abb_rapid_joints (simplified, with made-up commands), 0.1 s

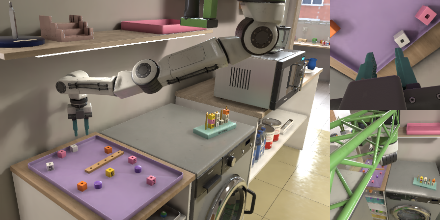R joints -42 62 45 29 -39 -84 -127, 916 290 89, 0 0 -100, 51 86 0, 33. Torso joints 579. Base. Camera -88 896 624, 62 -70 -35, -74 -67 3
MoveAbsJ [-42.0,61.9,44.8,29.1,-38.8,-83.9,-127.2], v10, fine, tool0;
g_MoveTo 33.4;
Set_torso [578.6];
Set_base [0.0,0.0,0.0];

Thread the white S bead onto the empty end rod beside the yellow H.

MoveAbsJ [-43.3,60.7,45.8,32.1,-39.1,-84.9,-121.2], v150, fine, tool0;
